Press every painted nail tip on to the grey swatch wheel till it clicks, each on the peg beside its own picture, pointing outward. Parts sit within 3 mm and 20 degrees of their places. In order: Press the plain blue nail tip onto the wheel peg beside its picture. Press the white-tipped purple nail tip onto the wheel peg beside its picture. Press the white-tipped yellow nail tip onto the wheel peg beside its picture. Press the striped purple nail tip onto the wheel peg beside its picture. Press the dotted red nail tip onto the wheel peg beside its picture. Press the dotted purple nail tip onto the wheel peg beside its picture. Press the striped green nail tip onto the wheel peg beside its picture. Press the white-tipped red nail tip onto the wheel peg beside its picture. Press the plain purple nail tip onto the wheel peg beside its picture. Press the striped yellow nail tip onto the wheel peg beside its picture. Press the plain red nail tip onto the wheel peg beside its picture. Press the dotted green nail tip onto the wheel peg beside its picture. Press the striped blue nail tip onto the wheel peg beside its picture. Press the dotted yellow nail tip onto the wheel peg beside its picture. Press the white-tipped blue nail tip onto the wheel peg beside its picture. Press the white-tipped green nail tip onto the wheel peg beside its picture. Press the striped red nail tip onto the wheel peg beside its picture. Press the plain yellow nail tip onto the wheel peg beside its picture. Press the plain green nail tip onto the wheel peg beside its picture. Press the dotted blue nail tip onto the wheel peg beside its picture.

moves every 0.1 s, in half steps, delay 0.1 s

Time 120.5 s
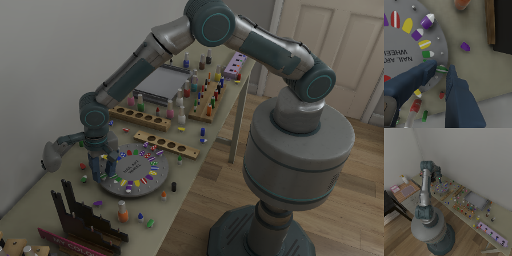C540 R437705430493600495418492444025e515584457

hold
hold
R504498502
R505498502
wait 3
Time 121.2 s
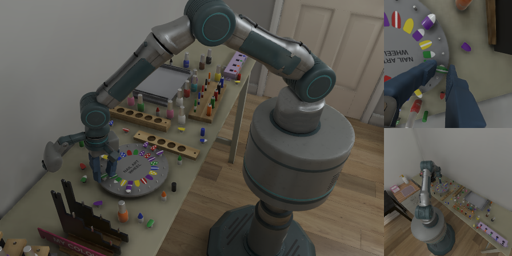C540 R438705430493600495418492444025e515584457

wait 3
R502502501499500502500
R502506501
R504510502
R504512502
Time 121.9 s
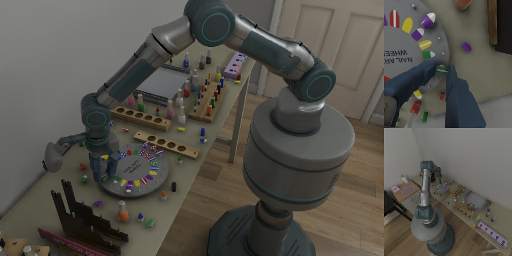C540 R438706430493600495418491444025e515584457

R505516502
R508520502
hold
hold
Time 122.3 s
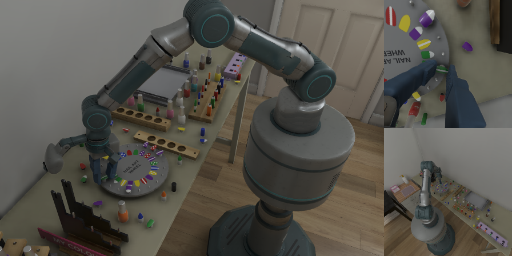C540 R437708430492600495418490444025e514585457

R506506501
R504500500501502498510
R504498500501502498509
R504498500500500500500
hold
